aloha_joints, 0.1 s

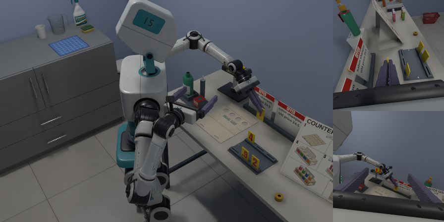R joints -18 59 85 136 -40 69 -11, 270 -251 480, 59 81 -7, 81 -58 4, 128. L joints 96 33 -103 88 -80 29 -6, 624 -2 176, 43 -66 -62, -84 -55 0, 3. Torso joints 386. Base. Camera 115 -1384 1323, 1 78 -63, 100 -5 -4
[1.672, 0.577, -1.793, 1.529, -1.394, 0.505, -0.111, 0.02, -0.320, 1.036, 1.483, 2.369, -0.703, 1.202, -0.188, 1.00, 0.386, 0.000, 0.000, 0.000]

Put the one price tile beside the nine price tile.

[1.696, 0.699, -1.761, 1.571, -1.294, 0.570, -0.233, 0.00, -0.320, 1.038, 1.485, 2.369, -0.703, 1.201, -0.186, 1.00, 0.385, 0.000, 0.000, 0.000]
